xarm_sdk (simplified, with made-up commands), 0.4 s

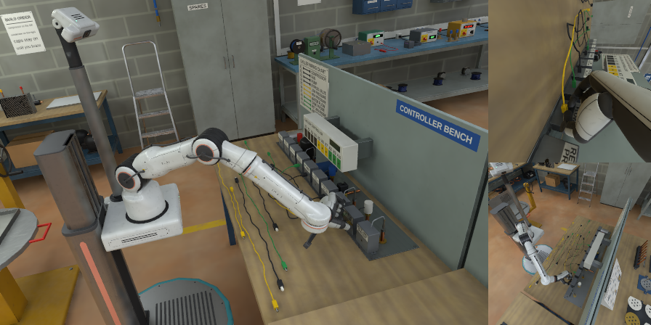R 815 -216 43, 79 2 -61, -2 100 0, 4, tips 26 48 154, 26 81 156, 9 65 88, -14 61 79, -32 60 72. Base. Camera 278 -1170 912, 15 87 -47, 97 -22 -11
arm.set_servo_cartesian([815.0, -215.9, 43.2, 179.9, 52.2, -178.8])
arm.set_gripper_position(22)
arm.move_thumb(25.7, 48.1, 154.3)
arm.move_index(25.9, 81.4, 156.4)
arm.move_middle(9.2, 64.5, 88.4)
arm.move_ring(-14.3, 61.2, 78.7)
arm.move_little(-31.6, 59.7, 71.6)
base.move(0.0, 0.0, 0.0)

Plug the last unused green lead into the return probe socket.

arm.set_servo_cartesian([787.4, -217.2, 73.5, 174.5, 51.8, -189.8])
arm.set_gripper_position(35)
arm.move_thumb(24.7, 45.5, 154.4)
arm.move_index(24.7, 87.4, 156.5)
arm.move_middle(9.2, 61.3, 100.0)
arm.move_ring(-14.3, 57.0, 87.4)
arm.move_little(-30.3, 56.6, 80.2)
base.move(-0.1, 0.0, 0.0)
